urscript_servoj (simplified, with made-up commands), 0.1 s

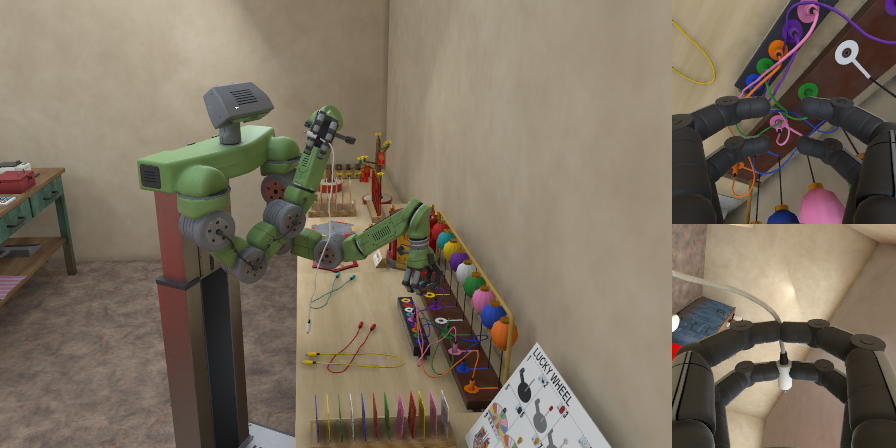R joints -66 38 73 43 -2 136 125, 343 -52 698, 38 -93 1, 35 15 92, 0, tips 19 -7 130, 18 3 129, -18 11 128, -18 -11 129. L joints 5 -2 71 58 104 165 -15, 545 245 182, 14 2 -99, 40 91 8, 21, tips 19 18 131, 18 -18 131, -18 -19 131, -18 19 131. Torso joints 649. Base. Camera 1020 -1380 1019, -40 85 -34, 90 43 0
right: servoj([-1.1564, 0.6692, 1.2734, 0.7579, -0.0425, 2.3785, 2.1833])
right: rq_move(255)
right: set_thumb([0.019, -0.007, 0.130])
right: set_index([0.018, 0.003, 0.129])
right: set_middle([-0.018, 0.011, 0.128])
right: set_ring([-0.018, -0.011, 0.129])
left: servoj([0.0952, -0.0378, 1.2307, 1.0181, 1.8175, 2.8815, -0.2601])
left: rq_move(213)
left: set_thumb([0.019, 0.018, 0.131])
left: set_index([0.018, -0.018, 0.131])
left: set_middle([-0.018, -0.019, 0.131])
left: set_ring([-0.018, 0.019, 0.131])
set_torso([0.649])
set_base([0.000, 0.000, 0.0000])

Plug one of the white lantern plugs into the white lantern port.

right: set_thumb([0.018, 0.015, 0.111])
right: set_index([0.018, -0.029, 0.097])
right: set_middle([-0.018, -0.020, 0.102])
right: set_ring([-0.018, 0.019, 0.103])
left: servoj([0.0950, -0.0373, 1.2322, 1.0149, 1.8165, 2.8824, -0.2609])
set_base([0.000, 0.000, 0.0004])
